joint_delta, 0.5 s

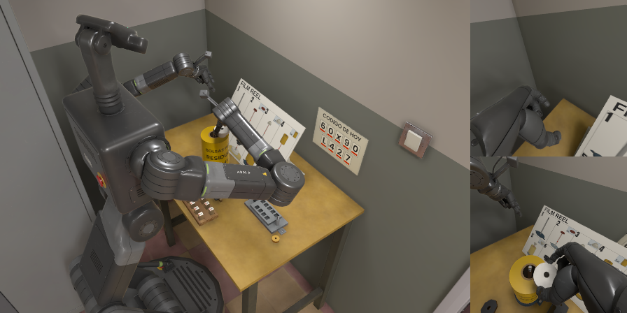R joints 68 26 -75 119 46 -70 80, 389 70 247, -14 40 -91, 95 32 -1, 32, tips 16 14 124, 15 77 126, 7 45 62, -10 42 56, -22 41 51. L joints 31 47 -21 106 22 -83 91, 550 367 227, 42 -27 -87, -54 -84 0, 36, tips 15 -12 125, 16 -83 125, 6 -44 74, -10 -40 66, -22 -39 60. Torso joints 382. Base. Camera -234 -826 1097, 45 59 -67, 79 -61 0

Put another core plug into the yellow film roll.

R522411486448479477533485t501518497i502481497m500500500r500500500l500500500 L501500500502500498500500t500500500i500500500m500500500r500500500l500500500 B500500500
